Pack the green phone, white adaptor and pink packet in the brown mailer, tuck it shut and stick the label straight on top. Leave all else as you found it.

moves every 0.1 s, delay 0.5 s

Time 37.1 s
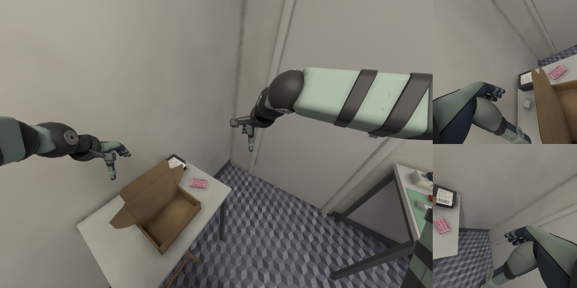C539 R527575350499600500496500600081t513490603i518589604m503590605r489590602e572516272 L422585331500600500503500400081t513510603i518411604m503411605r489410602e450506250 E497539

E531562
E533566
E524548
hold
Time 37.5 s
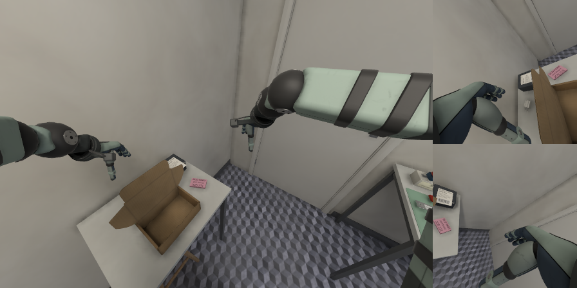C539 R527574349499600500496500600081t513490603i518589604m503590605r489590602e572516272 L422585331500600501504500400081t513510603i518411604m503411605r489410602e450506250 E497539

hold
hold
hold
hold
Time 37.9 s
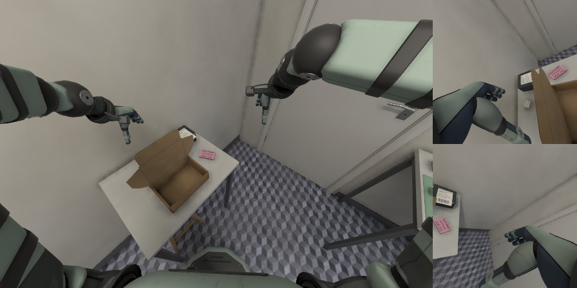C551 R539570349499600500506500600081t513490603i518589604m503590605r489590602e576512267 L433581341500600500493500400081t513510603i518411604m503411605r489410602e452501258 E503551

hold
L499507500500506500500t500499500i500501500m500501500r500502500
L497515501500513500500t500497501
L495520502500517500500t500490503i500506502m500505501r500502500
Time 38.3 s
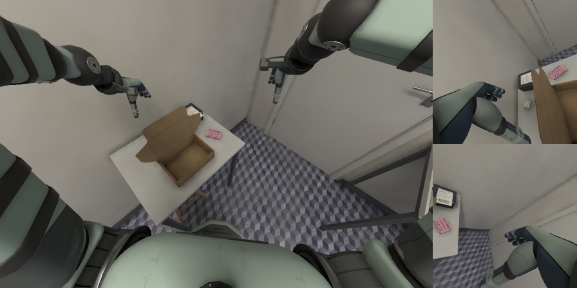C556 R544569348499600500511500599081t513490603i518589604m503590605r489590602e577510265 L438579345500600500489500401081t513510603i518411604m503411605r489410602e453500261 E506556

L495521502500518500500t500499500i500501500m500502500
L495522502500519499500
L496522501500520499500t500504499
L496522501500519500500
L496522502501519500500
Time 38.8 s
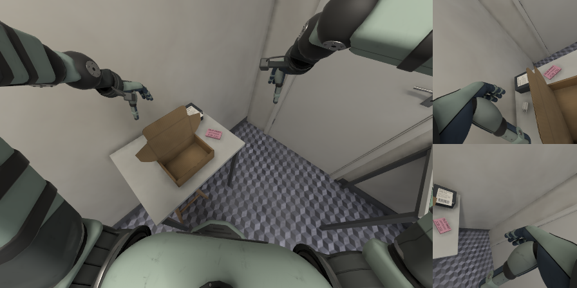C556 R544568348499600500511500599081t513490603i518589604m503590605r489590602e577510265 L438583346500600500476500403081t513508604i518412604m503411605r490412602e450500264 E506556

L496522502500519500500
L496522502500519500500
L496522502500519500500
L496521501500519499500
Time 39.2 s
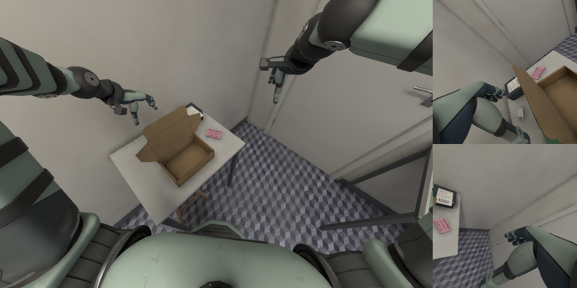C556 R544569348499600500511500599081t513490603i518589604m503590605r489590602e578510265 L436593347501600500450500414081t513508604i518417606m503413605r490412602e439504273 E506556

L496521501500519499500
L496522502500519500500
L497522502500519500500
L497522502501519500500
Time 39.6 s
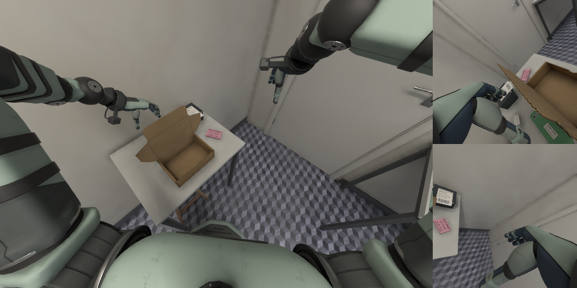C556 R544568348499600500511500599081t513490603i518589604m503590605r489590602e578510265 L434603349501600500427501431081t513508604i518417606m503413605r490412602e430511282 E506556

L496521502501519500500
L496521502500520500500
L496521502500519500500
L496522501500519500500
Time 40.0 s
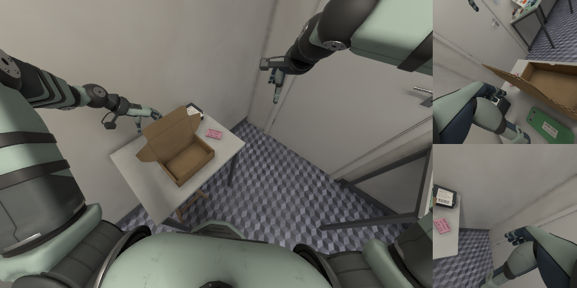C556 R544568348500600500511500599081t513490603i518589604m503590605r489590602e578510265 L432613350501600500411501455081t513508604i518417606m503413605r490412602e423521291 E506556

L497522501500519500500
L497522502500519500500
L497521502500519500500
L498521501500519500500
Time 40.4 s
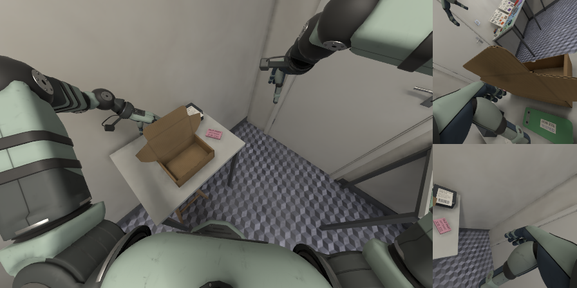C556 R544568348499600500511500599081t513490603i518589604m503590605r489590602e578510265 L430621351501600500402501479081t513508604i518417606m503413605r490412602e419533299 E506556

L499522500500519499500
L499522500500519499500
L499521500501519500500
L500522499501519500500
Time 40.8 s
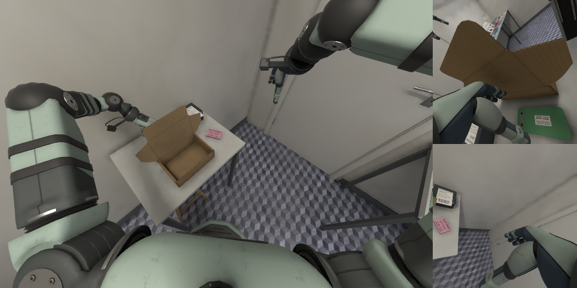C556 R544568348500600500511500599081t513490603i518589604m503590605r489590602e578510265 L428632353501600500401501511081t513508604i518417606m503413605r490412602e415547304 E506556

L501521498500519500500
L502521498500519500500
L502517498500516500500
L502513498500512500500
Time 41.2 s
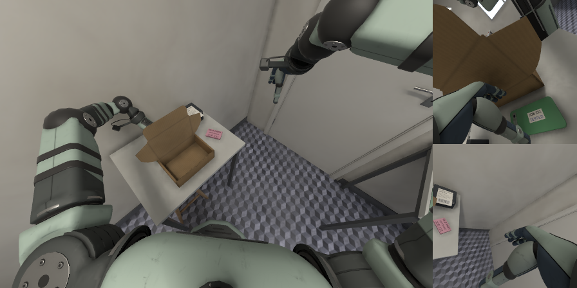C556 R544568348500600500511500599081t513490603i518589604m503590605r489590602e578510264 L427642354502600499408502539081t513508604i518417606m503413605r490412602e412565307 E506556

L501507498
hold
hold
hold
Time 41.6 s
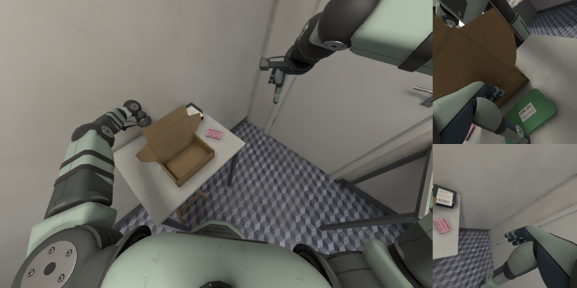C556 R544568348500600500511500599081t513490603i518589604m503590605r489590602e578510264 L427650354501600499421502561081t513508604i518417606m503413605r490412602e415580308 E506556

hold
hold
L502498498
L502497497
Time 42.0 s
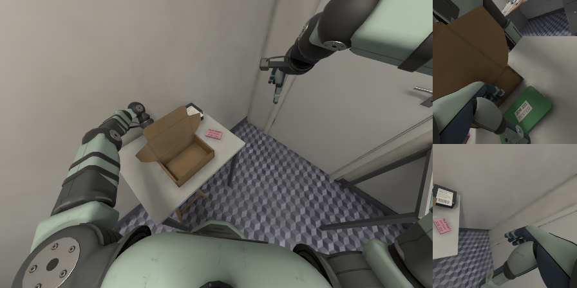C556 R544568348500600500511500599081t513490603i518589604m503590605r489590602e578510264 L427655353502600499427502569081t513508604i518417606m503413605r490412602e417585308 E506556

L502498497500501500500
hold
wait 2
L504509498
L506519498501501501500
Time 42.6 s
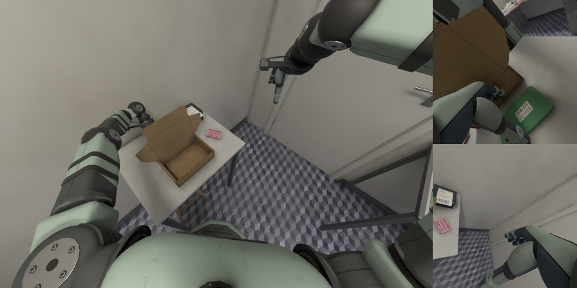C556 R544568348500600500511500599081t513490603i518589604m503590605r489590602e578510264 L427654353501600499427502569081t513508604i518417606m503413605r490412602e417584308 E506556

L506521498
L504518498
L502516498
L501515498
L501509498500500500500
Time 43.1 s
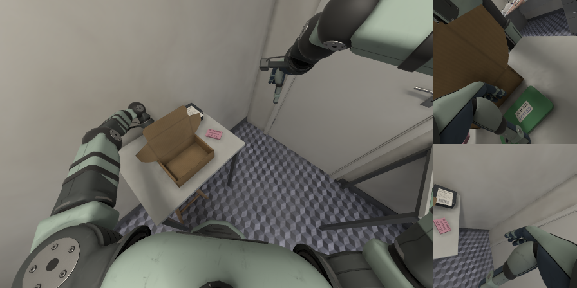C556 R544568348500600500511500599081t513490603i518589604m503590605r489590602e578510265 L427656353501600499428502569081t513508604i518417606m503413605r490412602e418585308 E506556

L501502498
Li500496499
Li500495498
Lt500498500i500497499m500503500r500502500
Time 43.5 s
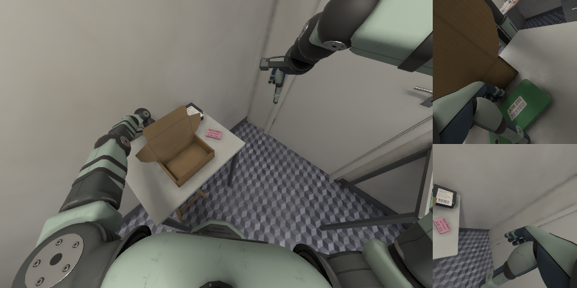C556 R544568348500600500511500599081t513490603i518589604m503590605r489590602e578510264 L429665353501600499429501570081t513508604i518417606m503413605r490412602e421592308 E506556

Lt500495501i500503500m500506501r500505500
Lt500492501i500506500m500510501r500508500
L501500498t500489501i500508500m500513501r500510500
Lt500488500m500513500r500511500
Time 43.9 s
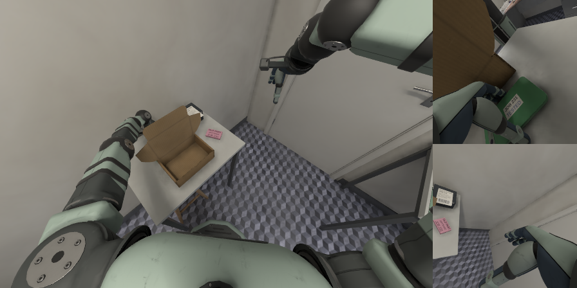C556 R544568348499600500511500599081t513490603i518589604m503590605r489590602e578510265 L429667354501600499429502570081t513508604i518416606m503413605r490412602e422595308 E506556

Lt500495500i500497499m500499500r500502500
Lt500493501i500499500m500498500
Lt500486502i500503501m500500501r500501500
Lt500482501i500507501m500503500r500503500
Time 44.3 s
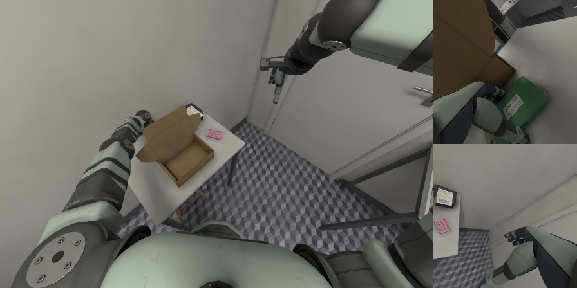C556 R544568348499600500511500599081t513490603i518589604m503590605r489590602e578510265 L429667354501600499429502570076t513505604i517418606m504415605r490418602e422595308 E506556

Lt500483501m500504500
Lt500482500i500508500m500506500
L501502497
hold
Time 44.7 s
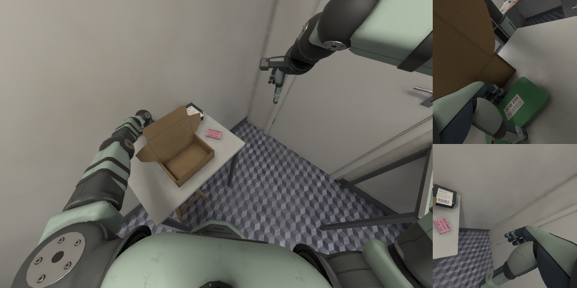C556 R544568348499600500511500599081t513490603i518589604m503590605r489590602e578510265 L429666354501600499429501570068t513502604i517420606m504421605r489422602e422595308 E506556

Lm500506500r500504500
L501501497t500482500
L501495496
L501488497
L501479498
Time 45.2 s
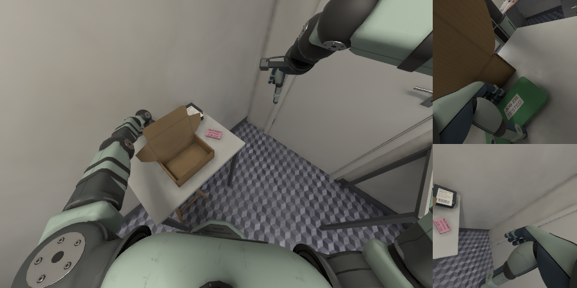C556 R544568348499600500511500599081t513490603i518589604m503590605r489590602e578510265 L429666354501600500429501570066t513500605i518422606m504421605r489422602e422595308 E506556

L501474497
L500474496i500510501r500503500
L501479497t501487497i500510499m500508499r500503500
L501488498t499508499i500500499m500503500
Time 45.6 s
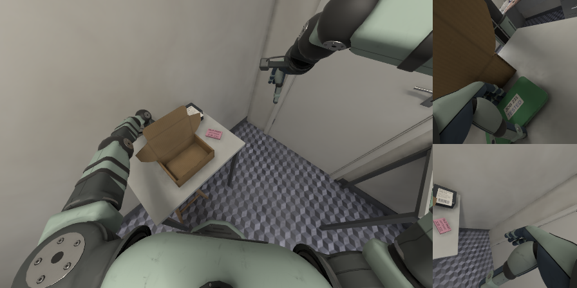C556 R544568348499600500511500599081t513490603i518589604m503590605r489590602e578510265 L429666354501600499429501570065t513500605i517422606m504422605r489423602e422594308 E506556

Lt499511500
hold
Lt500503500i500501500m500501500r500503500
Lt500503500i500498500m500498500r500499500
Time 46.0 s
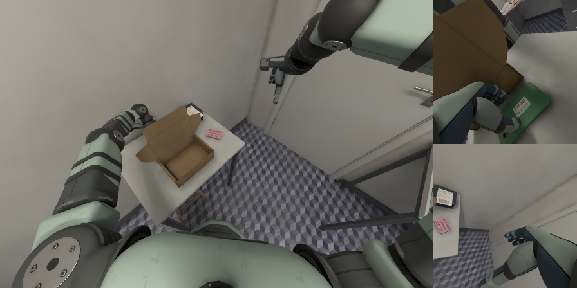C556 R544568348500600500511500599081t513490603i518589604m503590605r489590602e578510265 L429656354501600500429501570041t513483605i517430606m504427605r489427602e419585309 E506556

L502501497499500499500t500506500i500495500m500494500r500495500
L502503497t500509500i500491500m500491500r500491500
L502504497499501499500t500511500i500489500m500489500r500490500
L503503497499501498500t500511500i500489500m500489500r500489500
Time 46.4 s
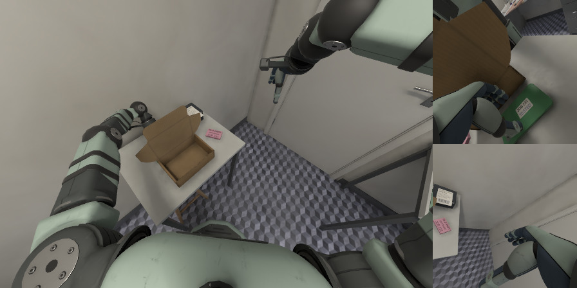C556 R544568348500600500511500599081t513490603i518589604m503590605r489590602e578510264 L429654353501600499429501570048t512491604i517430605m504430605r489429602e418583309 E506556

L503503497498501498500t500509499i500494500m500492500r500492500
L502503497i500496499r500495500
L502503497499500499500m500498500
L502503497499500499500
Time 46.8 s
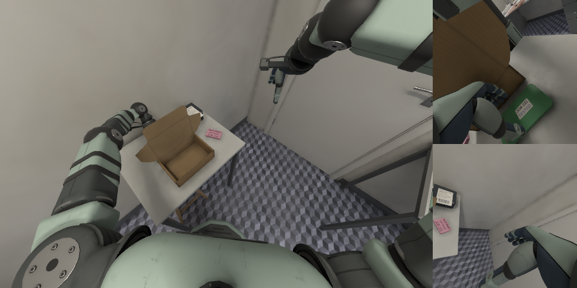C556 R544568348500600500511500599081t513490603i518589604m503590605r489590602e578510265 L429655353502600498429503570062t512498605i518423605m504423605r489423602e419584309 E506556

L502503497499501499500
L503503497499501499500
L502503497499500499500
L502504497
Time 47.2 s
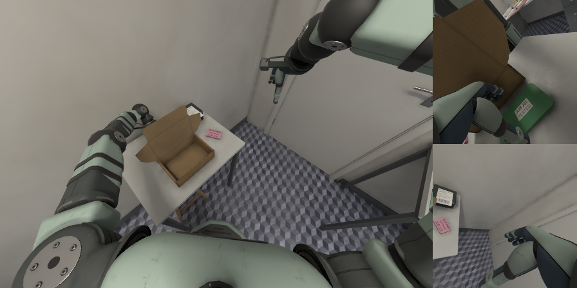C556 R544568348500600500511500599081t513490603i518589604m503590605r489590602e578510264 L430657353504600496430506571081t512508604i518414605m503414605r489413602e420587309 E506556

L502507497501500501500
L502509497502500502500
L502510497503500503500
L502511497503500503500
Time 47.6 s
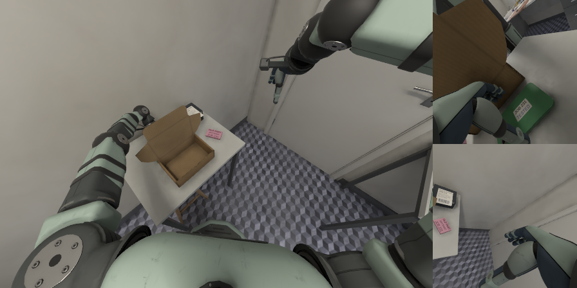C556 R544568348500600500511500599081t513490603i518589604m503590605r489590602e578510264 L430659352506600494430509571081t512508604i518413605m503413605r489412602e421590308 E506556

L502511496503500503500
L501508497
L501503497501501501500
hold
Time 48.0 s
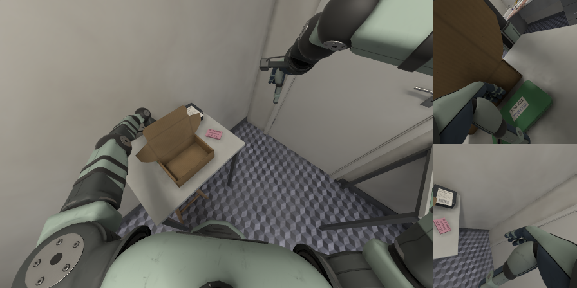C556 R544568348500600500511500599081t513490603i518589604m503590605r489590602e578510264 L431663352505600495430507571081t512508604i518413605m503413605r489412602e422592308 E506556

Lt501500500
Lt501498501i500501501m500501501
L501501498t500493501i500507501m500505500r500504500
L500501498t500489501i500510501m500508501r500507500
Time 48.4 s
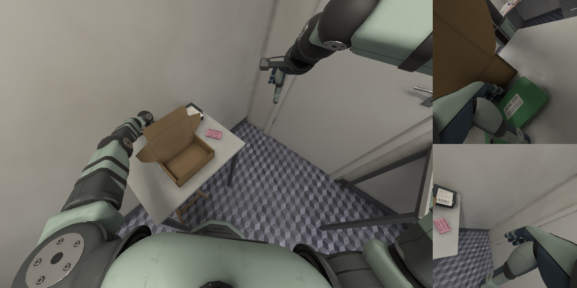C556 R544568348500600500511500599081t513490603i518589604m503590605r489590602e578510265 L431667352502600498430502571081t512509604i518413605m504412605r489412602e422593308 E506556

Lt500487500i500511500m500512500r500510500
L500502498t500487500i500510499m500513500r500510500
Lt500496501i500499500m500500501r500505500
Lt500492501i500504501m500497500r500501500
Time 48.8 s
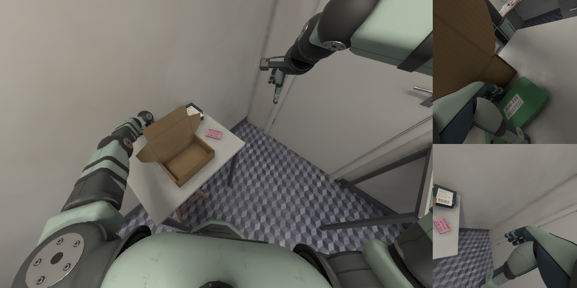C556 R544569348499600500511500599081t513490603i518589604m503590605r489590602e578510265 L431667352501600499430502572081t513508604i518413605m503413605r489413602e422593308 E506556

Lt500485501i500508501m500499500r500502500
L501503497t500480501i500510501m500501501
hold
Lt500480500i500511500m500505500
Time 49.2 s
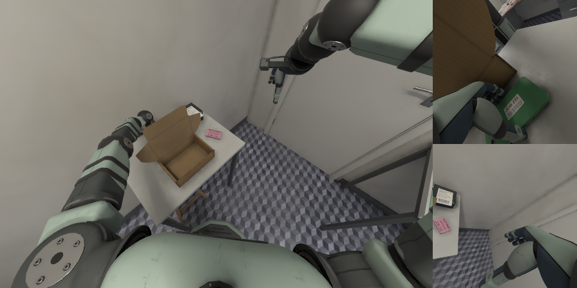C556 R544568348499600500511500599081t513490603i518589604m503590605r489590602e578510265 L431666353501600499430501572066t513501604i518423605m503422605r489423602e422593308 E506556

hold
Lm500504500
L501500497
L500494497
L499486498
